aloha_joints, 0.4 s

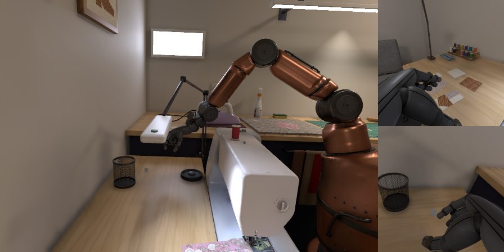R joints 51 34 -10 96 -35 -14 72, 395 -656 881, 56 11 -82, 11 -99 -6, 24, tips 13 14 105, 13 64 106, 5 37 62, -9 34 55. L joints -3 35 5 132 8 -46 29, 516 54 954, 41 -61 -68, -87 -48 -9, 81, tips 13 10 103, 18 -89 104, 3 -89 105, -11 -90 102. Torso joints 98. Camera 972 -2 1171, -70 -68 -22, -70 71 4
[-0.046, 0.613, 0.080, 2.303, 0.139, -0.795, 0.499, 1.00, 0.013, 0.010, 0.103, 0.018, -0.089, 0.104, 0.003, -0.089, 0.105, -0.011, -0.090, 0.102, 0.894, 0.587, -0.182, 1.678, -0.604, -0.239, 1.255, 0.30, 0.013, 0.014, 0.105, 0.013, 0.064, 0.106, 0.005, 0.037, 0.062, -0.009, 0.034, 0.055, 0.098]

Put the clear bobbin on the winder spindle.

[-0.046, 0.613, 0.080, 2.303, 0.139, -0.795, 0.499, 1.00, 0.013, 0.010, 0.103, 0.018, -0.089, 0.104, 0.003, -0.089, 0.105, -0.011, -0.090, 0.102, 0.835, 0.868, -0.340, 1.343, -0.355, -0.192, 1.274, 0.30, 0.013, 0.014, 0.105, 0.013, 0.064, 0.106, 0.005, 0.037, 0.062, -0.009, 0.034, 0.055, 0.098]
